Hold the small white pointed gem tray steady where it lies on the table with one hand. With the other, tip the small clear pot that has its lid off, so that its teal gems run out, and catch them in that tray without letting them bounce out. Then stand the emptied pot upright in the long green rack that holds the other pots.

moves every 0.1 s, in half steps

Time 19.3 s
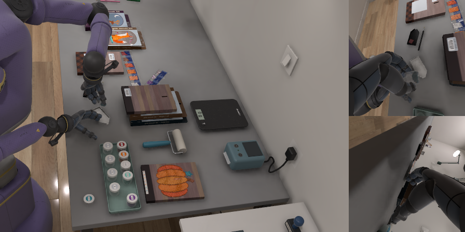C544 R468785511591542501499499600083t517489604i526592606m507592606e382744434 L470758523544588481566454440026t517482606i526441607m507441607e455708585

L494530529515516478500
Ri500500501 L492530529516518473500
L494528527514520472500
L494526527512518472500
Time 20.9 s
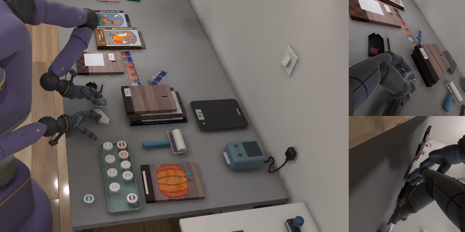C544 R468784511591542501499499600083t517489604i526592606m507592606e382743434 L468773537588530462479454414026t517482606i526441607m507441607e444720592

L504500499496516474500e500504498
Ri500500501 L502500500496514474500
L502500500494514473500
L500502502494516475500
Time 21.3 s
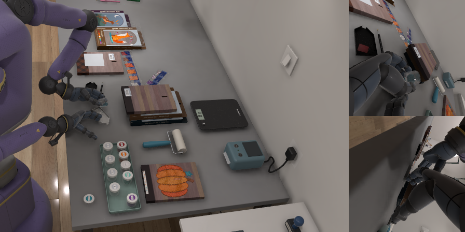C544 R468784511591542501499499600083t517489604i526592607m507592607e382744433 L469773537587511451460457419026t517482606i526441607m507441607e444721591

L498502502492516475500
L496502501492516475500
L496500501492516475500
L496500501491516477500
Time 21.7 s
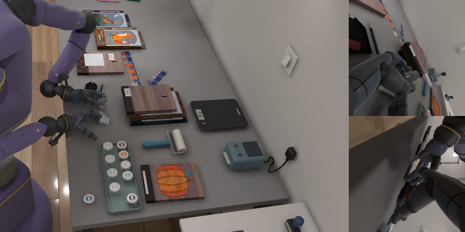C544 R468784511591542501499499600083t517489604i526592607m507592607e382744433 L469773537580492440442463427026t517482606i526441607m507441607e442723591

L498496500491516477500
L500486500491516479500
Ri500500499 L500478500491514481500
L500478502492510485500
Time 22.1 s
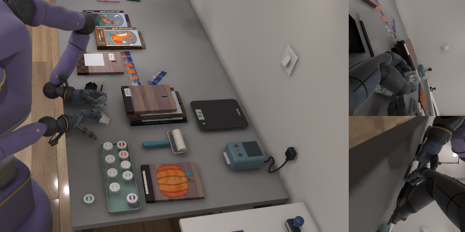C544 R468784511591542501499499600083t517489604i526592607m507592607e382744433 L469771537569476432428469438026t517482606i526441607m507441607e442724592

L498480500500498488500
L492484499515476490500e491522491
L488488498523464491500e480538489
L488492498521464491500e471542492
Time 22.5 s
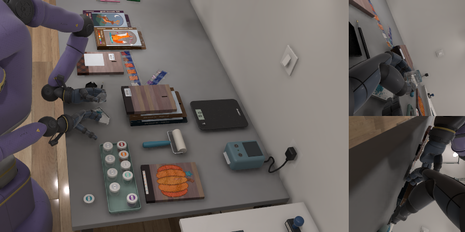C544 R468784511591542501499499600083t517489604i526592606m507592606e382744433 L468768537576475440435480427026t517482606i526441607m507441607e440727590

L490492497519466491500e456546500
Ri500500501 L490492497519468491500e436550505
L490492497521466491500e426552502
L492490499521466491500e427550496
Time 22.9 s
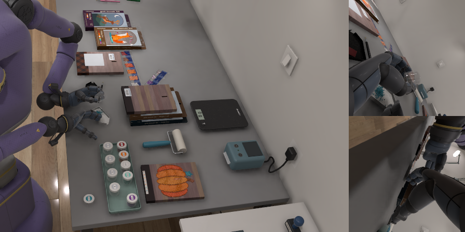C544 R468784511591542501499499600083t517489604i526592607m507592607e382743433 L466767537588477458456495411026t517482606i526441607m507441607e427738591

L496492503513478494500e455532496
Le484510498
hold
hold
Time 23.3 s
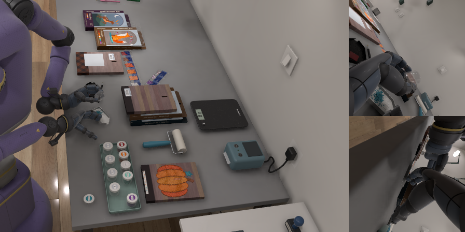C544 R468784511591542501499499600083t517489604i526592607m507592607e382743434 L466767537591478465465501406026t517482606i526441607m507441607e421742590

L496498499
hold
Ri500500499
hold
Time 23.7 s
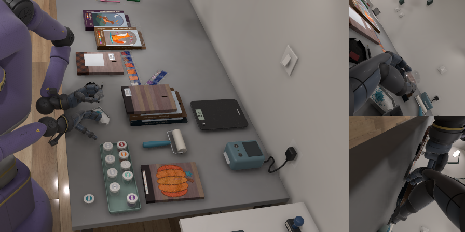C544 R468784511591542501499499600083t517489604i526592607m507592607e382743434 L466767537591478465464501407026t517482606i526441607m507441607e421742590

hold
L498502498497494507500
L500506498494490515500e487510496
L502502498488492526500
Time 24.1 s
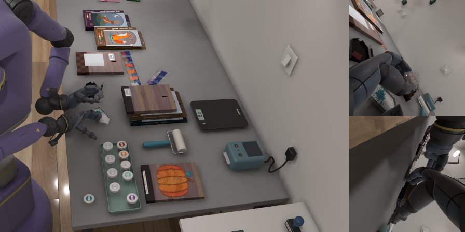C544 R468785511591542501499499600083t517489604i526592606m507592606e382743434 L466768537593482469468497405026t517482606i526441607m507441607e420743590

Ri500500501 L504494497481496535500
L508494499478504542500
L510498501476510544500
L506498501476512546500
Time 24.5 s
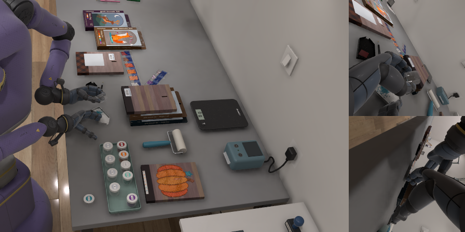C544 R468784511591542501499499600083t517489604i526592607m507592607e382743434 L468768537595502470471476407026t517482606i526441607m507441607e421738595

L502496502478510547500
L496496501485500549500
R498498498 L493494497493490548500
R497488496 L498482486497482547500
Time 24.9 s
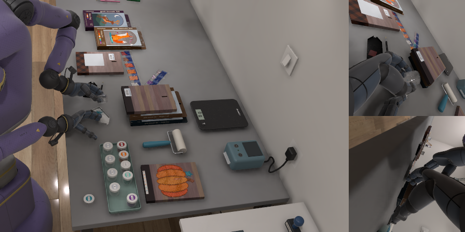C544 R468784511591542501499499600083t517489604i526592607m507592607e382744433 L468769537588534466485453413026t517482606i526441607m507441607e426729599

R495478497 L503472477496478545500
R493476497 L503476479497484533500e528518468
R492482497 L502488486498492516500e527504478
R489486495 L500492488497494510500e528494484
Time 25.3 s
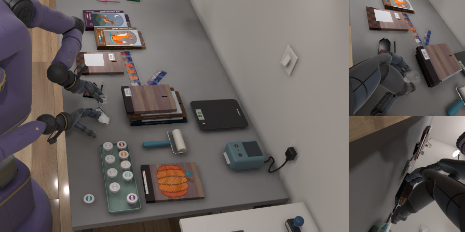C544 R467781510591542501499500600083t517489604i526592607m507592607e383742430 L469765534580554475507450414026t517482606i526441607m507441607e431732594

R489486495 L499492478495498509500e546480479
R491488495 L499492476495498509500e567458476
R491486495 L502492488497494510500e572440480
R491486495 L502490500499492510500e553448486
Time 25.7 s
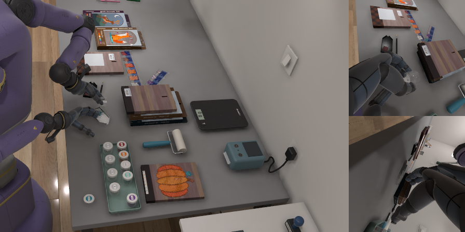C544 R465779509591542501499500600083t517489604i526592607m507592607e383742427 L470764530577559476514448416026t517482606i526441607m507441607e443724589

R491486495 L502490500499492510500e527476490
R491488495 L501492492499494508500e513496490
R482482490 L505488479496492513500
R462470477 L512484456488484526500e525506462
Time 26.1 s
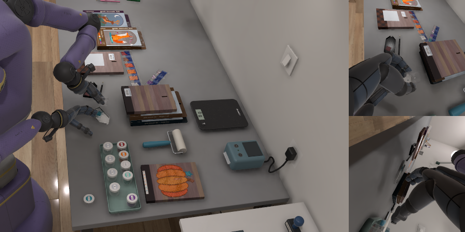C544 R463776508591542501499500600083t517489604i526592607m507592607e383742424 L471763528574564480523448418026t517482606i526441607m507441607e448721587

R446464463 L519482433479476535500e537506446
R441466456 L523482422475472538500e540500442
R439470454e463512439 L523486418473472536500e538490442
R437472452e459510441 L522490414468470533500e537482446
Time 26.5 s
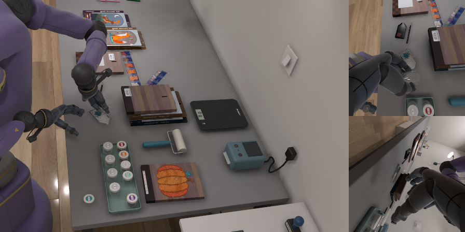C544 R453770500591542501499500600083t517489604i526592607m507592607e377743410 L475761515560577480549444433026t517482606i526441607m507441607e456721574

R439476452e462504443 L522494414468468531500e527492448
R445480455e464500446 L524496414468468529500e517510447
R452484462e467500454 L526500412467468527500
R463488469e475498465 L526502410467466523500
